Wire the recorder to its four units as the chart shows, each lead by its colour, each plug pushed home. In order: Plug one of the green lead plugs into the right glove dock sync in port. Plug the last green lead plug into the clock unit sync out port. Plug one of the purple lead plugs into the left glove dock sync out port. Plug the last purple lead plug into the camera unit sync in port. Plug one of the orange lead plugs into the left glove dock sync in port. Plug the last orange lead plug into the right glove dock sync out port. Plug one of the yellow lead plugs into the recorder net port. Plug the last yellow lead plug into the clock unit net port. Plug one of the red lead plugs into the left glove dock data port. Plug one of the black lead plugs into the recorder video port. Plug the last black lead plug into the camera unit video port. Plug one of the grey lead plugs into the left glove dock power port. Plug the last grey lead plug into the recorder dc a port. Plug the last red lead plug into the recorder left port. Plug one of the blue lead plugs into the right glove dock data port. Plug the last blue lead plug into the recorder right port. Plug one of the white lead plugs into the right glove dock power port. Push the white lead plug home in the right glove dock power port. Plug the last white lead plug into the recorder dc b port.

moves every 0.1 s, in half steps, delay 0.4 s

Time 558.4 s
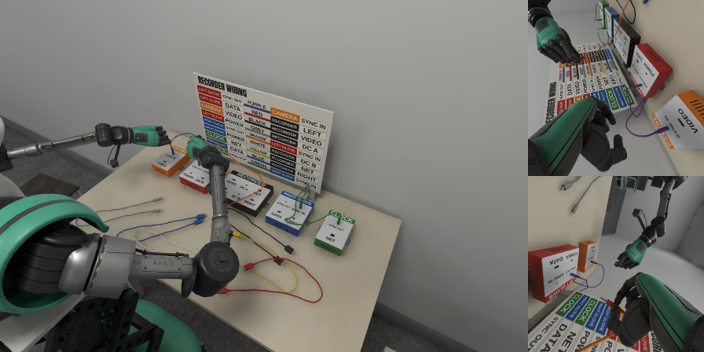C545 R442673466522540589403500524000t518536606i519555608m507545563r490543556l478542551e463652336 L393684493522549585403500525010t518471606i517435608m506457574r490460566l479461560e281654428

R495516518504510498500 L508520500
hold
R500498498t500507497i501492496
Rt500504498i501495497
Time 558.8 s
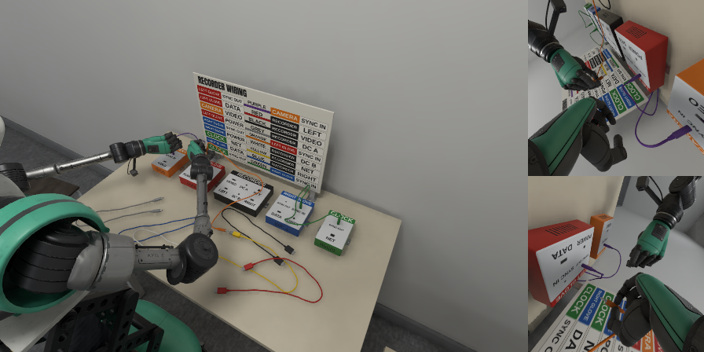C545 R438690485545529584412500547000t518536606i519555608m507545563r490543556l478542551e444665351 L403692499537509593407500537010t518471606i517435608m506457574r490460566l479461560e295671416

hold
hold
hold
L498498500
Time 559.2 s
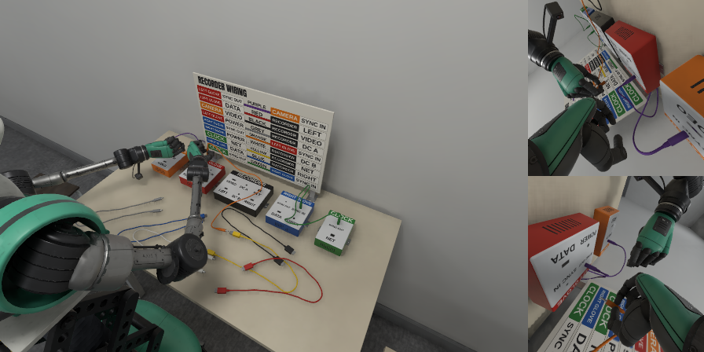C545 R438691485547528584413500549000t518536606i519555608m507545563r490543556l478542551e442666351 L403693498537507593407500537010t518471606i517435608m506457574r490460566l479461560e296671415

R500498500
hold
hold
R502526496504500496500 L500498500
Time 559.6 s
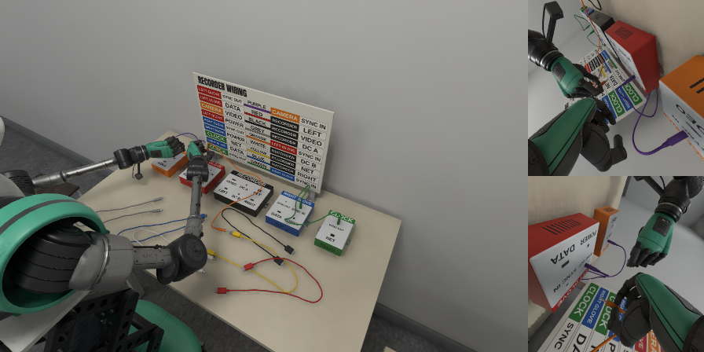C545 R438691486547528584413500549000t518535606i519555608m507545563r490543556l478542551e442666351 L403693499537507593407500537010t518471606i517435608m506457574r490460566l479461560e296671416

R500554492506500492500
R500568490504500490500t500505498
R500556494
R500542496500500496500
R500528498
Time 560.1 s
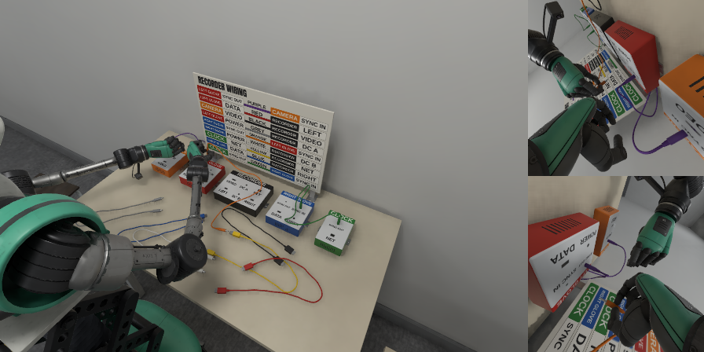C545 R438694485548525584413501549000t518535606i519555608m507545563r490543556l478542551e443666351 L403692499537507593407500537010t518471606i517435608m506457574r490460566l479461560e296671416

R498518500
R500512500
R500510500
R500510498
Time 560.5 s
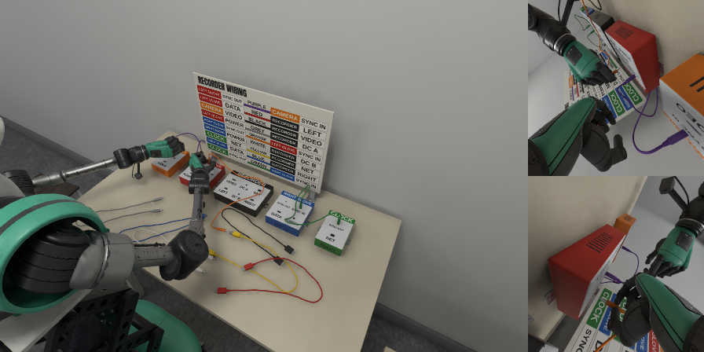C545 R439704484549522584413504550000t518535606i519555608m507545563r490543556l478542551e443665352 L403692499537507593407500537010t518471606i517435608m506457574r490460566l479461560e296671416

hold
hold
R500502500
hold
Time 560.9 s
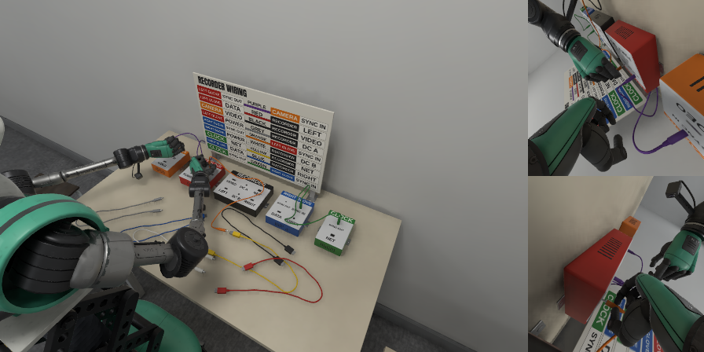C545 R439707484549522584413504549000t518535606i519555608m507545563r490543556l478542551e443664354 L403692499537507593407500537010t518471606i517435608m506457574r490460566l479461560e296671416

hold
hold
R502502498t501506497i501494496
R502504496t501508496i501492495
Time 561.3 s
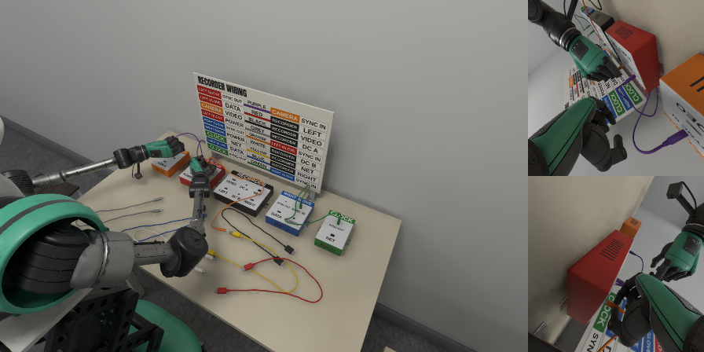C545 R439708484549522584413504549000t517535606i519555608m507545563r490543556l478542551e443664354 L403692499537507593407500537010t518471606i517435608m506457574r490460566l479461560e296671416

R502508496t502510495i502491494
R500512498t502512494i503489493
R500514500t502513493i503487492
R500514500t502515492i503486491
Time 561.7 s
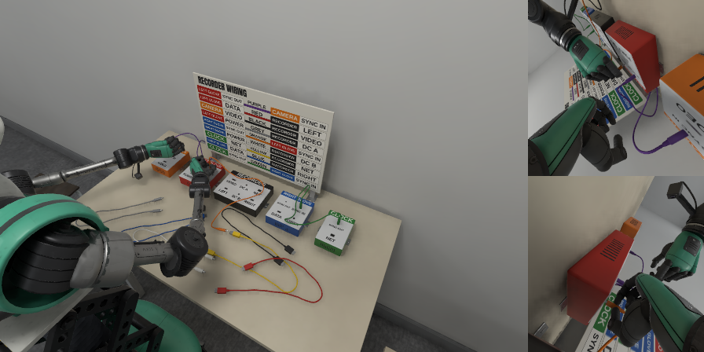C545 R439708484549522584413504549000t517535606i519555608m507545563r490543556l478542551e443664354 L403692499537507593407500537010t518471606i517435608m506457574r490460566l479461560e296671416

R500516498t503517490i504485489
R500518498i504484488
R500520498
R500522498
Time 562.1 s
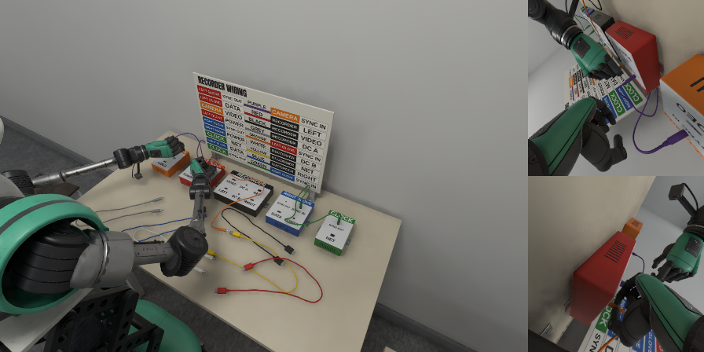C545 R439709484549522584413504549000t517536606i519555608m507545563r490543556l478542551e443664355 L403692498537507593407500537010t518471606i517435608m506457574r490460566l479461560e296671416

hold
hold
R500506500t503513493i503487492 L488472509494500502500
R502498500t501505498i501495498 L477444517488500503500
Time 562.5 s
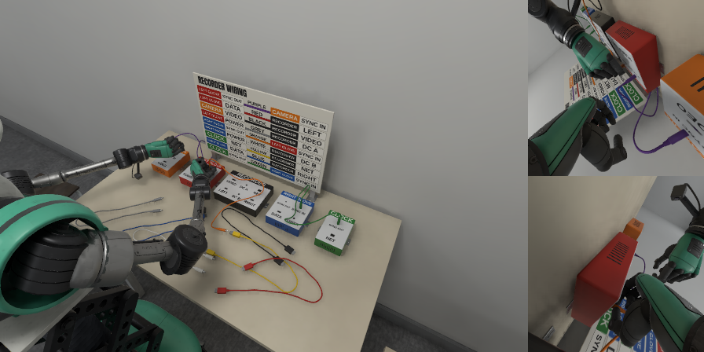C545 R439710484549522584413504550000t516536606i519555608m507545563r490543556l478542551e443663355 L403692498537507593407500537010t518471606i517435608m506457574r490460566l479461560e296671416

Rt500499500i500501500 L473436519486500505500
R498496498t500498500 L477450513488500505500
R489482485500502500500t500498500i500502500 L486470507
R477462475500506502500t500497500i500503500 L496488502
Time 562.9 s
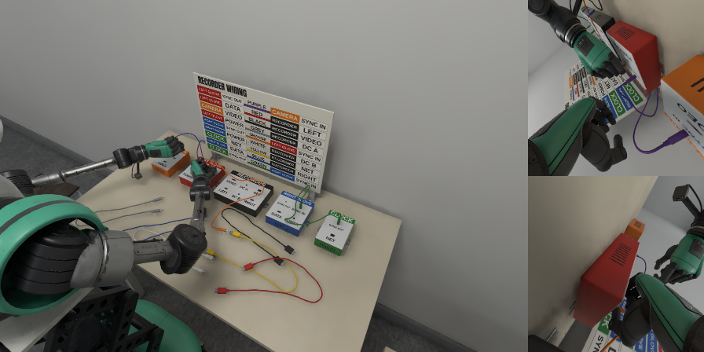C545 R439711484549522584413504549000t516536606i519555608m507545563r490543556l478542551e443663355 L401689499537509593407500537010t518471606i517435608m506457574r490460566l479461560e291667420

R479448473498512504500t500495500i499507500m500499502r500499501l500499501
R491448476496518504500t501495501i499508500m500499505r500499502
R499452480494520504500t501497500m500499506r500498506l501498505
R499454482492522506500m500500506r500499504l501499504 L500500500498500500500
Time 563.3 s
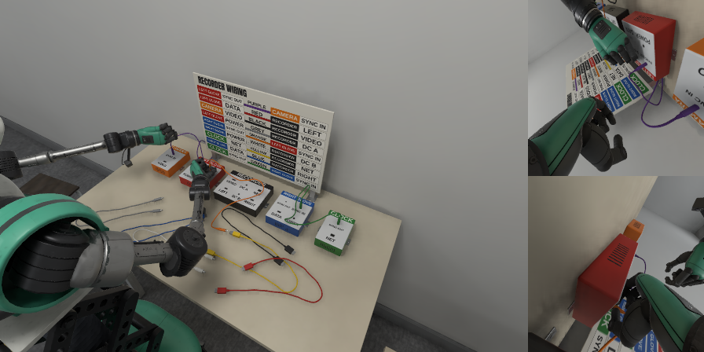C545 R437709482550523584414504550002t516534606i519556608m507545563r490543556l478542551e439669349 L398681502536517592407500537010t518471606i517435608m506457574r490460566l479461560e286658426

R493446480485524513500m500500506r500498507l501498504e404518500
R485440469473526525500m500499505l501499503e420506509
R482440463467526533500r500499505e449498518
R480448461462522538500r500500502e481490525
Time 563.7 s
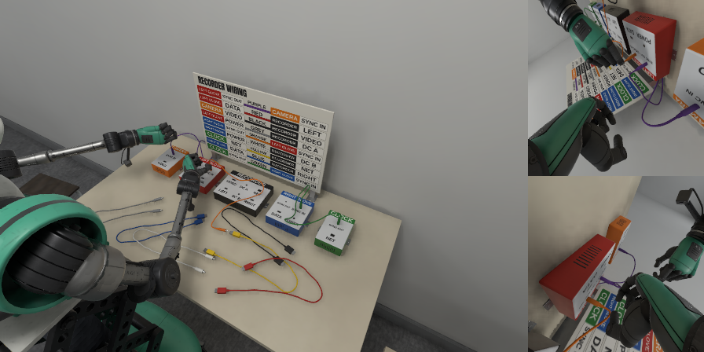C545 R434700478556527578418503558010t517529607i518564608m507544567r490542558l478540552e422679343 L398681502536517592407500537010t518471606i517435608m506457574r490460566l479461560e286658426

R478456463462518540500m500500501l500500502e513486533
R477458465462516542500e530482535
R475462465464514544500e540480538
R475464465464514546500l500501501e544478538 L500500500
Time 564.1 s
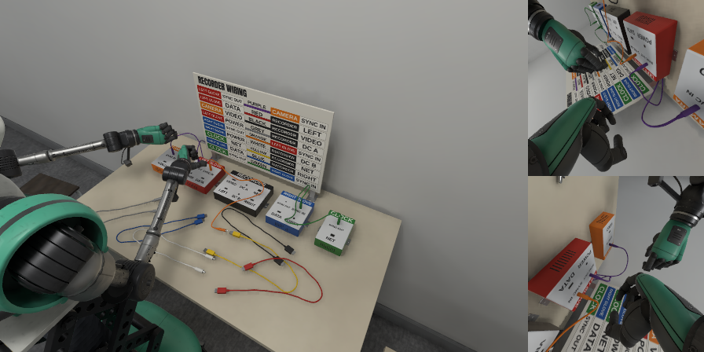C545 R433690471562547562429502570010t517529606i518565608m507543573r490540565l479538557e407681344 L398681502536518591407500537010t518471606i517435608m506457574r490460566l479461560e286658427

R481474473472510535500e537482530
R491484488485504517500
R494494500496500506500
hold
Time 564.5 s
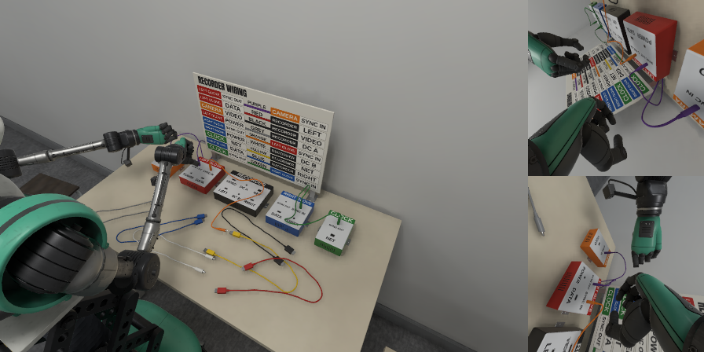C545 R428684462550577540437501578010t517529606i518565608m507543574r490540566l479538559e411678350 L398681502536518591407500537010t518471606i517435608m506457574r490460566l479461560e286658427

hold
hold
hold
hold
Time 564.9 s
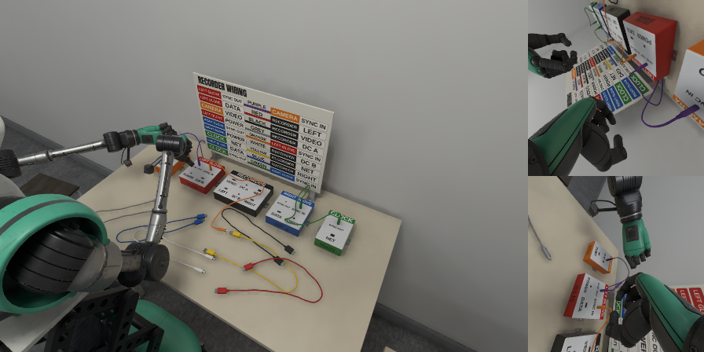C545 R425681458538588528441501580010t517529606i518565608m507543574r490540566l479539560e416676354 L398681502536518591407500537010t518471606i517435608m506457574r490460566l479461560e286658427

hold
B500499500
R500500500 B500493500
R500500500 B500483500
B501471500
B501460499
B501451499
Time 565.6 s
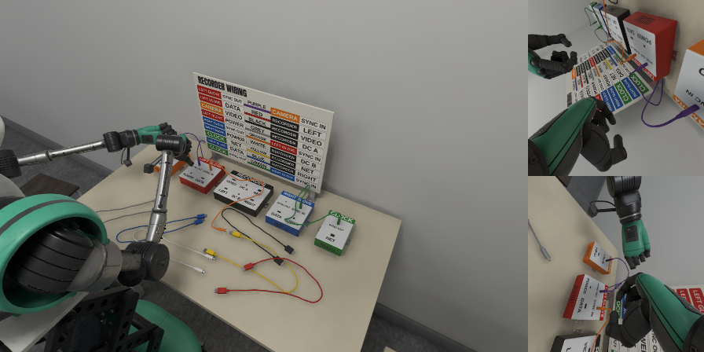C545 R425681458538588528440500580010t517529606i518565608m507543574r490540566l479539560e416676354 L398681502536518591407500537010t518471606i517435608m506457574r490460566l479461560e286658427

B501444499
B501440499
B501438499
B501438499
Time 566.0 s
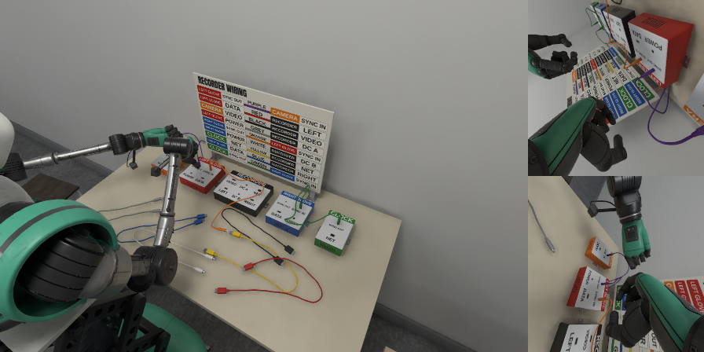C545 R434681454538588527441501580010t517529606i518565608m507543574r490540566l479539560e425676349 L407681497537518591407500537010t518471606i517435608m506457574r490460566l479461560e295658422

B502440499
B502445499
B501453500
B500463500
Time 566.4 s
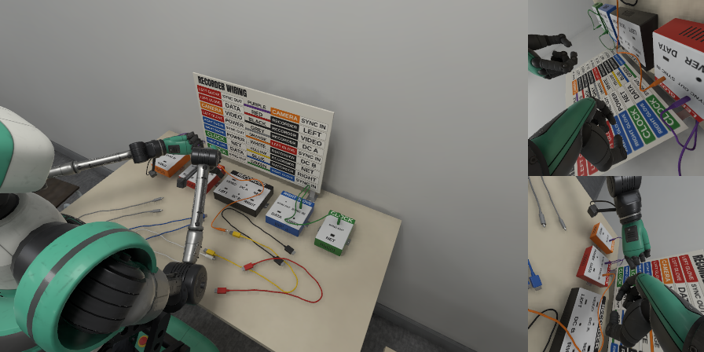C545 R459681440538588528441500581010t517529606i518565608m507543574r490540566l479539560e452676335 L432681484537518591407500537010t518471606i517435608m506457574r490460566l479461560e322658408

B500474500
B501486500
hold
hold
